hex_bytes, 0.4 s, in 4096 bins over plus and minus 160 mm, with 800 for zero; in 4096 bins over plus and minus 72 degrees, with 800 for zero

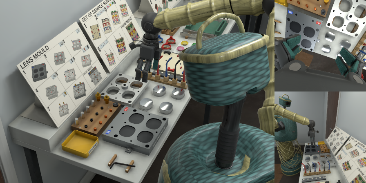R 35 900 1359, -9 99 -5, 39 8 92, 112. Base. Camera 1115, 0 59 81, 100 1 0

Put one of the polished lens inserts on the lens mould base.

6F795180B7957BA833002800800800
